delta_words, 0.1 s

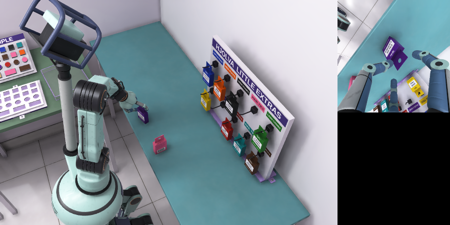R -196 1282 1117, 34 89 29, 69 -45 57, 63, tips 0 -10 147, 47 27 147, -47 28 147. Base. Camera 2231, -2 76 64, 100 2 0

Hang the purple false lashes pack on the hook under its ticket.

R down 3 away 1 tipaway 0i500500500m500500500 B500500500
